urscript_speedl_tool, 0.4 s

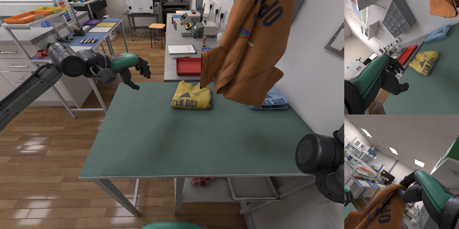R 174 -18 325, -48 58 66, -34 -82 47, 0, tips 19 46 122, 21 60 126, 4 57 125, -13 52 122, -28 54 109. L -107 271 425, 26 91 32, -57 42 -70, 40, tips 15 -19 124, 21 -75 126, 4 -75 125, -13 -74 122, -28 -77 110. Base. Head 0 42. Camera 1352, 0 72 69, 100 0 0

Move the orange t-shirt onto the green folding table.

speedl(in_tool([0.013, -0.061, 0.037, 0.19, 0.23, -0.19]), a=5) # right
rq_move(255) # right
set_thumb([0.000, 0.000, 0.000]) # right
set_index([0.000, 0.000, 0.000]) # right
set_middle([0.000, 0.000, 0.000]) # right
set_ring([0.000, 0.000, 0.000]) # right
set_little([0.000, 0.000, 0.000]) # right
speedl(in_tool([0.000, 0.000, 0.000, 0.00, 0.00, 0.00]), a=5) # left
rq_move(148) # left
set_thumb([0.000, 0.000, 0.000]) # left
set_index([0.000, 0.000, 0.000]) # left
set_middle([0.000, 0.000, 0.000]) # left
set_ring([0.000, 0.000, 0.000]) # left
set_little([0.000, 0.000, 0.000]) # left
set_base([0.000, 0.000, 0.000])
set_head([0.00, 0.00])
